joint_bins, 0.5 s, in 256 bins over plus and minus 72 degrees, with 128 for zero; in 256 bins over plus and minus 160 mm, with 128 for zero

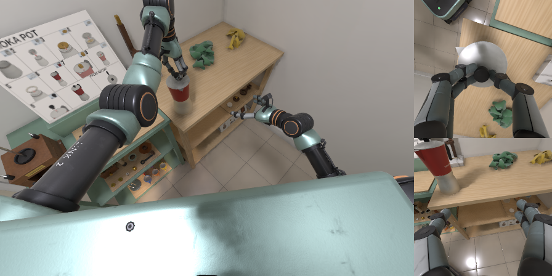R joints -13 33 123 48 -43 74, 523 -231 916, 78 44 -45, 49 -87 -1, 118, tips 0 -68 145, 12 67 146, -12 67 146. L joints 69 -18 40 -5 -110 -115, 662 53 998, -2 -2 -100, 64 76 -3, 17, tips 0 17 144, 12 -18 146, -12 -17 145. Torso joints 687. Base. Camera 117 -9 1429, 46 -6 -88, -13 -99 0

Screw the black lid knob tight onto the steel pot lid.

128 128 128 128 128 128 239 128 128 128 128 128 128 128 128 128 131 128 122 127 130 42 5 128 133 132 128 124 130 128 124 130 128 128 128 128
